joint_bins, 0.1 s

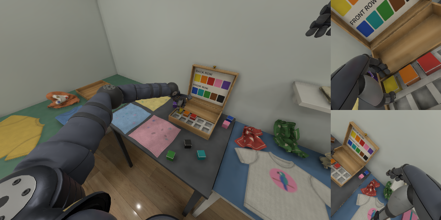R joints 144 32 -94 82 -76 97 -129, 490 -140 1350, 0 0 -100, 100 0 0, 96, tips 15 -12 123, 21 106 124, 4 106 125, -13 107 122, -28 104 102. L joints 88 31 -102 64 75 -44 32, 728 198 876, 0 0 -100, -98 18 0, 42, tips 15 -19 124, 24 -75 125, 7 -75 125, -10 -41 66, -22 -40 59. Torso joints 652. Base. Head 25 40. Camera 127 36 1373, 69 32 -64, 42 -91 0

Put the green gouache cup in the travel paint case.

128 128 128 128 128 128 128 255 128 128 128 128 128 128 128 128 128 128 128 128 128 128 128 132 130 130 132 128 123 130 111 128 128 128 128 128 128 128 128 128 128 128 128 128 128 128 128 128 128 128 128 128
